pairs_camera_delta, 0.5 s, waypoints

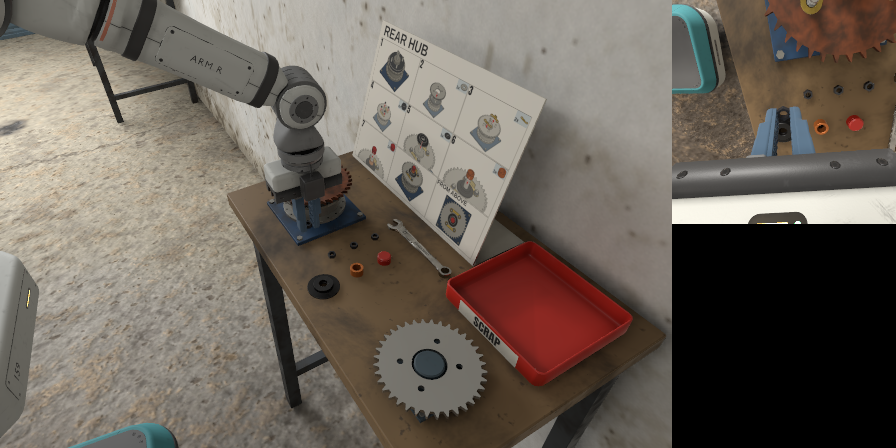R -47 -4 798, 4 76 65, 90 -31 31, 12. Base. Camera 605, -4 -76 -65

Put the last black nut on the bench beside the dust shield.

position x=+1 y=+67 z=+36 rotation rx=-0.5 ry=-2.3 rz=-2.2 grip=-3 | base forward=+0 left=+0 turn_left=+0.0
